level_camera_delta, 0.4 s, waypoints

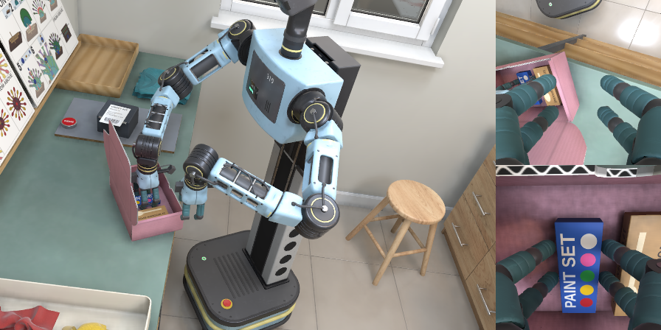R -131 1142 1112, 0 100 0, 45 0 -90, 42, tips 19 -29 130, 19 29 131, -19 29 130, -19 -29 130. L 10 963 930, -5 97 26, 20 26 -94, 41, tips 18 29 131, 19 -29 131, -19 -29 131, -19 28 131. Base. Camera 1960, 11 64 76, 98 -18 0

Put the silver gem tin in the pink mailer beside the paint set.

R500493500500500500508t500496501i500504500m500505501r500496501 L500500500500500500501t500500500i500500500m500500500r500500500 B500500500
